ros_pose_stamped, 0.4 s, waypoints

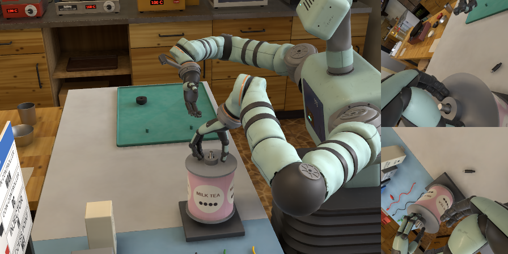R 440 -21 270, -17 98 12, -2 12 -99, 50, tips 13 8 104, 18 70 105, 3 71 105. L 411 145 199, -3 7 -100, -91 42 6, 45, tips 13 -11 105, 18 -68 106, 4 -67 105. Base. Camera 501 1094 776, -4 -89 -46, -100 5 -1
right_pose: {position: {x: 0.4403, y: -0.0212, z: 0.2702}, orientation: {x: -0.661, y: -0.057, z: 0.066, w: 0.745}}
right_gripper: {position: 0.0496}
right_thumb: {thumb_x: 0.0125, thumb_y: 0.0083, thumb_z: 0.1045}
right_index: {index_x: 0.0180, index_y: 0.0704, index_z: 0.1055}
right_middle: {middle_x: 0.0032, middle_y: 0.0706, middle_z: 0.1050}
left_pose: {position: {x: 0.4107, y: 0.1447, z: 0.1991}, orientation: {x: -0.537, y: 0.843, z: 0.038, w: 0.007}}
left_gripper: {position: 0.0445}
left_thumb: {thumb_x: 0.0128, thumb_y: -0.0105, thumb_z: 0.1047}
left_index: {index_x: 0.0177, index_y: -0.0679, index_z: 0.1055}
left_middle: {middle_x: 0.0039, middle_y: -0.0674, middle_z: 0.1048}
base: {forward: 0.0000, left: 0.0000, turn_left: 0.000}

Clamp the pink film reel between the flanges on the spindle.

right_pose: {position: {x: 0.4582, y: -0.0830, z: 0.2502}, orientation: {x: -0.717, y: -0.105, z: 0.061, w: 0.686}}
right_gripper: {position: 0.0594}
right_thumb: {thumb_x: 0.0126, thumb_y: 0.0033, thumb_z: 0.1045}
right_index: {index_x: 0.0180, index_y: 0.0753, index_z: 0.1055}
right_middle: {middle_x: 0.0032, middle_y: 0.0755, middle_z: 0.1050}
left_pose: {position: {x: 0.4356, y: 0.1612, z: 0.2446}, orientation: {x: -0.535, y: 0.845, z: 0.026, w: -0.003}}
left_gripper: {position: 0.0504}
left_thumb: {thumb_x: 0.0128, thumb_y: -0.0075, thumb_z: 0.1047}
left_index: {index_x: 0.0177, index_y: -0.0707, index_z: 0.1056}
left_middle: {middle_x: 0.0038, middle_y: -0.0704, middle_z: 0.1058}
